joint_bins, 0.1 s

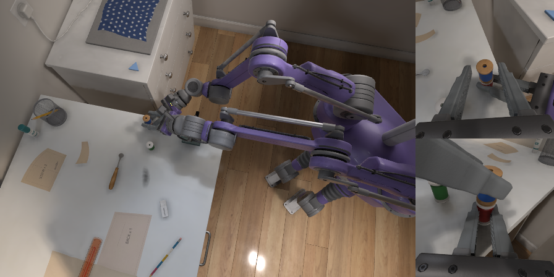R joints 44 58 151 73 46 103, 547 -557 770, 94 0 -34, 0 -100 0, 16. L joints -49 74 102 7 30 165, 540 -550 834, 45 -70 -56, -84 -54 0, 44. Torso joints 288. Camera 548 -115 1792, -16 -25 -96, -84 54 0

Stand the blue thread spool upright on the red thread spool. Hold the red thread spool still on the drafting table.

128 128 128 128 128 128 149 128 116 136 128 128 128 140 128
